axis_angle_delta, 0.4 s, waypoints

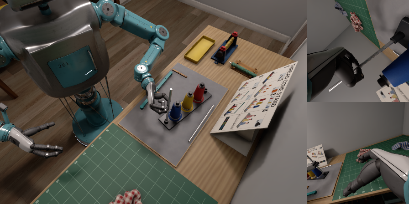R 448 -205 209, 10 86 -50, 99 -12 0, 96, tips 15 -12 123, 21 106 124, 4 106 125. L 586 241 174, 87 49 -7, -50 87 0, 0, tips 18 -37 105, 19 -55 108, 7 -45 63. Base. Camera 878 -73 860, -44 33 -84, 59 81 1

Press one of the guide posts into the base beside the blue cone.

right position: 0.0 0.0 0.0
left position: 0.0 -0.1 -0.9; rotation: 0.30 0.55 -0.78 0.1; gripper: 0.0; thumb: 0.2 -1.6 -1.0; index: 0.3 1.6 -1.2; middle: 0.0 0.0 0.1
base: 0.0 0.0 0.0
